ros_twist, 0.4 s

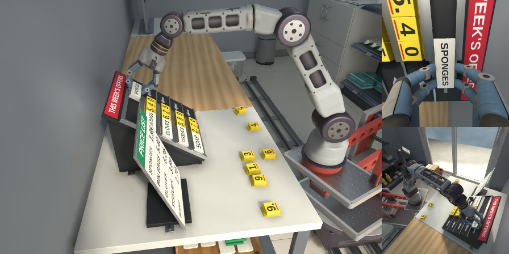R 964 -354 199, 53 -22 -82, 76 -31 57, 31, tips 19 -24 146, 18 23 146, -18 23 146, -18 -24 146. Base. Camera 1222 575 629, -38 -75 -55, -88 47 -4

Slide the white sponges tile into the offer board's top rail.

twist: {linear: {x: 0.001, y: 0.010, z: 0.004}, angular: {x: 0.00, y: 0.00, z: 0.00}}
gripper: {position: 0.031}
thumb: {thumb_x: 0.000, thumb_y: -0.026, thumb_z: 0.008}
index: {index_x: 0.000, index_y: 0.039, index_z: 0.010}
middle: {middle_x: 0.000, middle_y: 0.042, middle_z: 0.013}
ring: {ring_x: 0.000, ring_y: -0.043, ring_z: 0.013}
cmd_vel: {linear: {x: 0.000, y: 0.000}, angular: {z: 0.000}}
